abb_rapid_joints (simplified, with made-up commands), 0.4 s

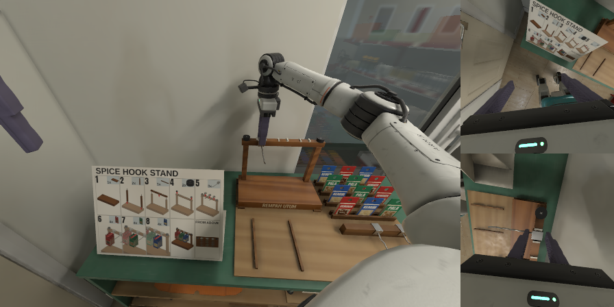R joints 95 47 -81 56 -94 102 -49, 568 -432 1048, 0 0 -100, 84 -54 0, 44. L joints 149 25 -118 81 140 -101 47, 414 151 1279, 0 0 -100, 0 -100 0, 128. Torso joints 396. Base. Head -30 36. Camera 146 -44 1381, 70 -41 -59, -50 -87 0
T_ROB_R: MoveAbsJ [95.3,47.0,-81.3,55.5,-94.2,102.3,-49.0], v10, fine, tool0;
T_ROB_R: g_MoveTo 43.7;
T_ROB_L: MoveAbsJ [149.0,24.9,-118.3,80.6,140.4,-101.4,47.2], v10, fine, tool0;
T_ROB_L: g_MoveTo 128.0;
Set_torso [395.9];
Set_base [0.0,0.0,0.0];
Set_head [-30.1,36.0];

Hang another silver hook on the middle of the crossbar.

T_ROB_R: MoveAbsJ [97.2,46.6,-81.1,54.7,-94.3,104.3,-49.4], v50, fine, tool0;
Set_base [-0.2,0.0,0.0];
Set_head [-29.9,36.0];
